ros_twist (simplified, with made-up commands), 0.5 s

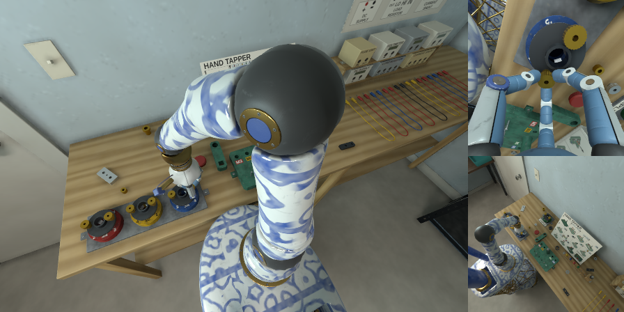R 332 147 80, 1 0 -100, 100 -3 1, 18, tips 0 -17 145, 15 10 146, -14 9 146. Base. Head -22 55. Camera 7 124 675, 53 -21 -82, -37 -93 0

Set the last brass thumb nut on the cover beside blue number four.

twist: {linear: {x: 0.001, y: 0.004, z: 0.000}, angular: {x: 0.02, y: 0.00, z: -2.06}}
gripper: {position: 0.003}
thumb: {thumb_x: 0.000, thumb_y: 0.000, thumb_z: 0.000}
index: {index_x: 0.000, index_y: 0.000, index_z: 0.000}
middle: {middle_x: 0.000, middle_y: 0.000, middle_z: 0.000}
cmd_vel: {linear: {x: 0.000, y: 0.000}, angular: {z: 0.000}}
head: {pan: 0.00, tilt: 0.00}
